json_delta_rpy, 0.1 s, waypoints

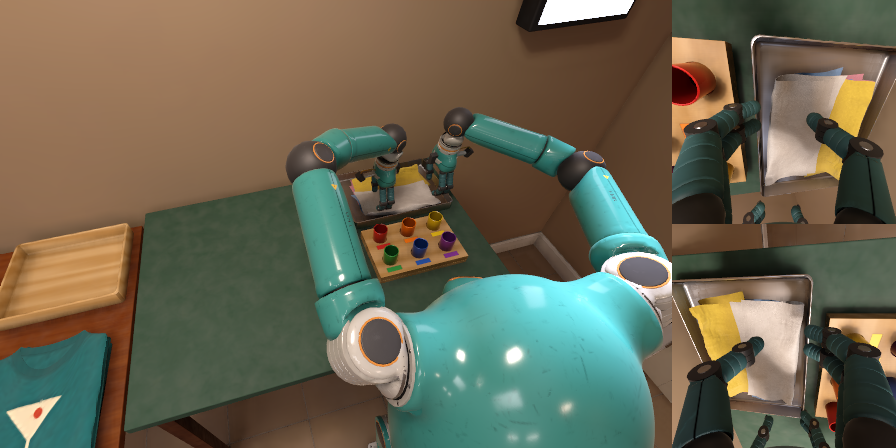R 587 -131 952, 14 2 -99, -99 -9 -14, 44, tips 0 -31 145, 12 30 147, -12 30 147. L 577 46 941, 16 1 -99, 99 7 16, 51, tips 0 34 145, 12 -34 147, -12 -34 147. Base. Camera -143 316 1685, 65 -12 -75, -20 -98 -1

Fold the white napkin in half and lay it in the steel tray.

{"right": {"position": {"x": 3.6, "y": -2.1, "z": 30.5}, "rotation": {"roll": 0.4, "pitch": -3.6, "yaw": 0.0}, "thumb": {"thumb_x": 0.0, "thumb_y": -0.1, "thumb_z": 0.0}, "index": {"index_x": 0.0, "index_y": -0.8, "index_z": 0.2}, "middle": {"middle_x": 0.0, "middle_y": 0.1, "middle_z": 0.1}}, "left": {"position": {"x": 0.3, "y": 2.5, "z": 32.7}, "rotation": {"roll": 0.4, "pitch": -2.1, "yaw": 0.0}, "thumb": {"thumb_x": 0.0, "thumb_y": -0.4, "thumb_z": 0.2}, "index": {"index_x": 0.0, "index_y": -0.4, "index_z": 0.2}, "middle": {"middle_x": 0.0, "middle_y": 0.1, "middle_z": -0.1}}, "base": {"forward": -0.3, "left": 0.2, "turn_left": 0.0}}
